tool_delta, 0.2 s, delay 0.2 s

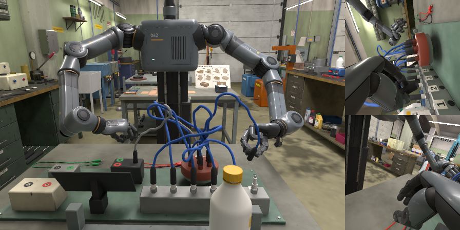R -192 347 867, 19 86 48, 90 -35 25, 21, tips 17 28 123, 25 66 125, 6 66 124, -13 40 67. L 261 333 696, -40 39 -82, 91 29 -31, 10, tips 16 -33 123, 25 -60 124, 6 -59 124, -13 -42 57. Base. Camera 473, 0 28 96, 100 1 0

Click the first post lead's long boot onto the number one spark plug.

R500500500500500500501t500500500i500500500m500500501r500500500 L434499559486477521490t505468485i499517493m500515492r500500500 B500500500
